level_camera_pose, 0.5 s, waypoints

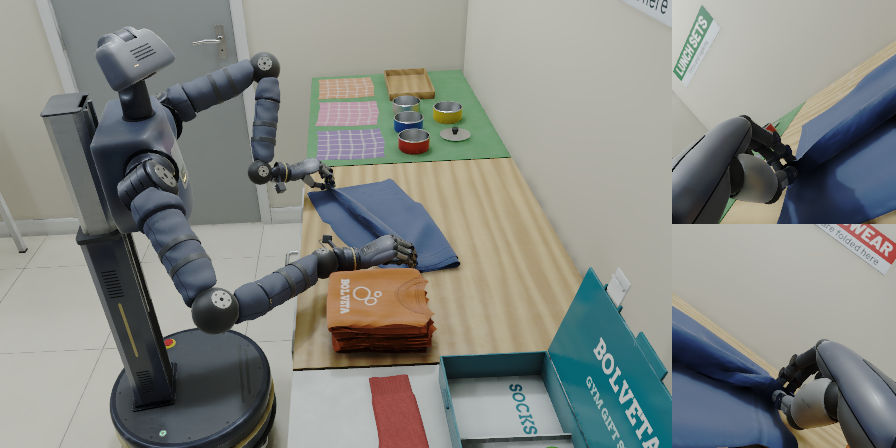R 131 889 1165, 73 66 17, 64 -75 15, 1, tips 17 45 121, 21 62 126, 4 60 126, -13 54 122, -28 56 109. L -70 888 1559, 57 79 22, -74 61 -29, 0, tips 19 -44 122, 24 -59 126, 4 -57 125, -12 -51 121, -28 -52 110. Base. Camera 1052, -3 55 83, 100 5 0
R533722541573566517564425515001t500500500i500500500m500500500r500500500l500500500 L482722640557579522426561471000t500500500i500500500m500500500r500500500l500500500 B500500500

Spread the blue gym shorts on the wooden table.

R533722541573566517564425515010t498489503i500497499m500499499r500506500l500506500 L483722640558578523427562471010t496511502i497500499m500498500r500491501l500491500
